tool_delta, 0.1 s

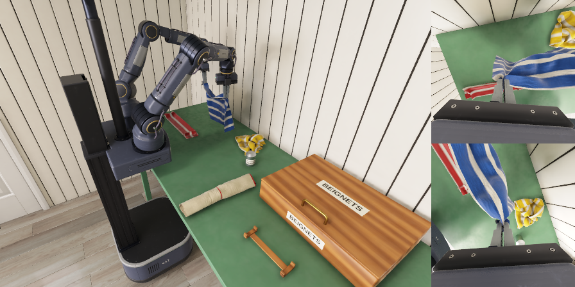R 54 482 1226, 0 100 6, 98 -1 18, 3. L -73 483 1476, 6 100 1, 29 0 -96, 3. Base. Camera 794, 0 55 84, 100 1 0

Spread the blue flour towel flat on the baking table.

R486508475500498486501 L497507476501499490501 B500500500
